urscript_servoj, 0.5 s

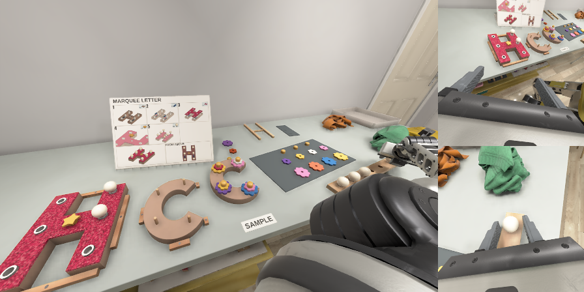R joints 111 123 -105 42 -114 34 19, -46 -929 38, 1 -78 -63, -100 -1 0, 48. L joints 5 58 40 117 -67 97 -30, 348 326 221, 41 -72 -56, -87 -50 0, 110. Torso joints 289. Base. Head -44 32. Camera 104 -63 405, 61 -59 -52, -70 -72 0
servoj([1.9305, 2.1418, -1.8387, 0.7304, -1.9892, 0.5886, 0.3354]) # right
rq_move(143) # right
servoj([0.0851, 1.0036, 0.7032, 2.0452, -1.1624, 1.6992, -0.5213]) # left
rq_move(0) # left
set_torso([0.289])
set_base([0.000, 0.000, 0.0000])
set_head([-0.7698, 0.5501])

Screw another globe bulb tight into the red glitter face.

servoj([1.9238, 2.1424, -1.8318, 0.7339, -1.9886, 0.5925, 0.3362]) # right
rq_move(188) # right
set_base([0.000, 0.000, -0.0003])
set_head([-0.7718, 0.5499])
